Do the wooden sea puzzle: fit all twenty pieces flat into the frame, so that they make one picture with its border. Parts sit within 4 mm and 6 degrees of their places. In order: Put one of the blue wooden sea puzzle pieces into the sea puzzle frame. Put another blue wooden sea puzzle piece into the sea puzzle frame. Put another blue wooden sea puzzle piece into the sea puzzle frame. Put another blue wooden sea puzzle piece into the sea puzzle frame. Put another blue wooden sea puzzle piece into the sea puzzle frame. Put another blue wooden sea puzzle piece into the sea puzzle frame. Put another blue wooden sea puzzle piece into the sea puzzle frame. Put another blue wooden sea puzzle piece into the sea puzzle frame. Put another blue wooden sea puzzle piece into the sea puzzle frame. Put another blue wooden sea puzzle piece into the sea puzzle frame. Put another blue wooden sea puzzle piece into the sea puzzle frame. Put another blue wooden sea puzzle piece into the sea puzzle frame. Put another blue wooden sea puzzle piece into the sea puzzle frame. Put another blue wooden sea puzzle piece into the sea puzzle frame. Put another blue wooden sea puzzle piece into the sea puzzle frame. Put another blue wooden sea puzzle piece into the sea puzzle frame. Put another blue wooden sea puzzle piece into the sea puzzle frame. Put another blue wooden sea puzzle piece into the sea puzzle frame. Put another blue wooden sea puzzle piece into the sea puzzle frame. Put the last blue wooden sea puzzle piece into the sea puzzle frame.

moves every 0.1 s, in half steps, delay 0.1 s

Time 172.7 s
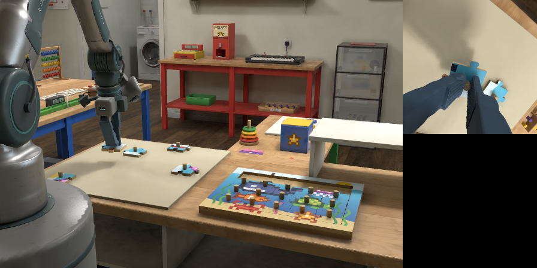C516 R438599579501599515510485598009e427466504

R619498453500450498500
R619498453500450498500
R619496453500450500500
R619498453500450500500
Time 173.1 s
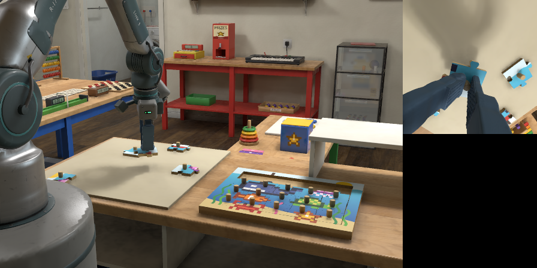C516 R462599569496599515476484596009e442465499

R618498451500450500500
R619498453500450498500
R619498453500452498500
R617498453500452500500
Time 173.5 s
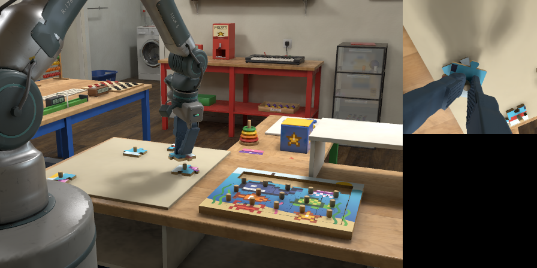C516 R486599560490599513444484581009e456468495

R617498453500450500500
R615498454500450500500
R605500458500456500500
R592504463500462500500
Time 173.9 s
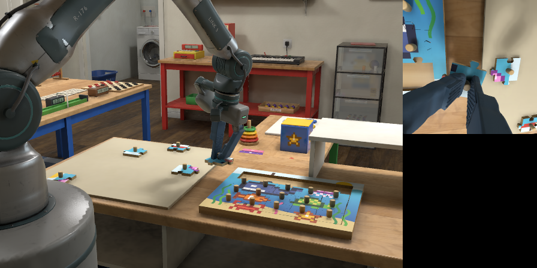C516 R511599550486599510420483557009e470474490

R569512470500470498500
R549520479500480498500
R524524488500490498500
R509522496
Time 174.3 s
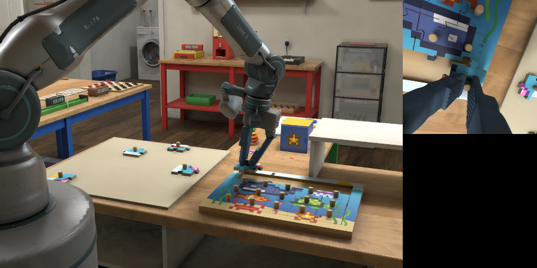C516 R526601544484598507409483538009e479482489

R500512498502498498500
hold
hold
R498498500500500500500
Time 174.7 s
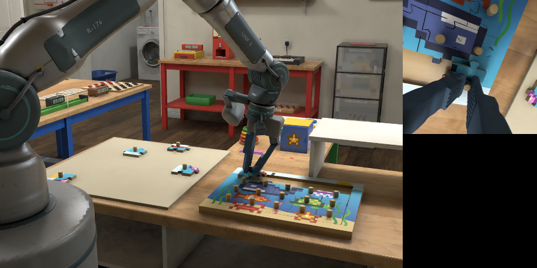C516 R528605543485599507408483536009e481484489

R498498500
hold
R496498501
R494502501500500502500
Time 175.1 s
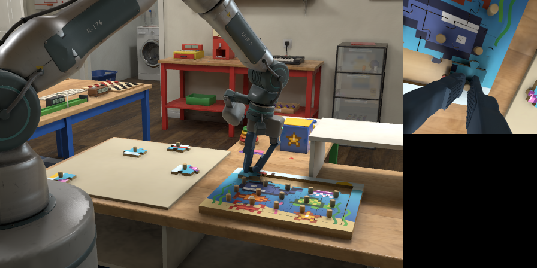C516 R528605543484599507408483536009e481484489

hold
R498502500
R498502498
R498504498
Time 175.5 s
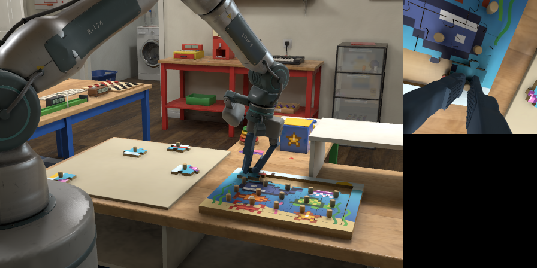C516 R528606544483598507408482536009e481485489

hold
hold
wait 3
R494498501
hold
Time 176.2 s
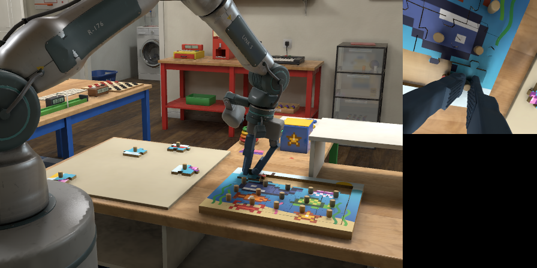C516 R528607543484598507408482536009e482485490

hold
R494502499
R494506499
hold
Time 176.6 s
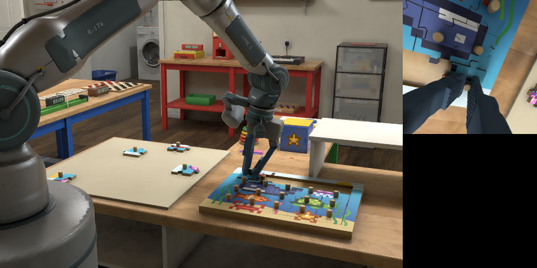C516 R528607544484598507408482536009e481485490

R494504499500498500510
hold
hold
hold
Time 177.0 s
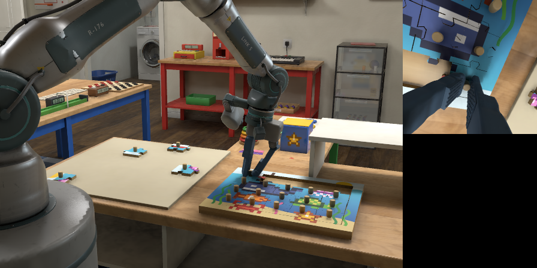C516 R527608544484598507408483535017e482485490

R496496499
R496478499
R495460503
R487456515
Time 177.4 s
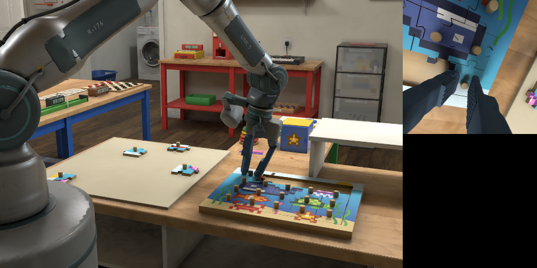C516 R527606544484598507408482535019e481485490

R474466530
R457480553500502500500
R442486570
R428492588
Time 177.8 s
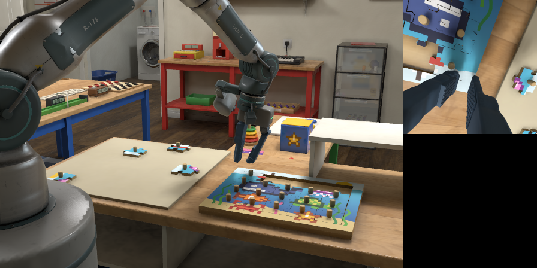C516 R521600552484598507408482536019e477482491

R421496596500500498500
R416498601
R418498600
R418496600502502500500
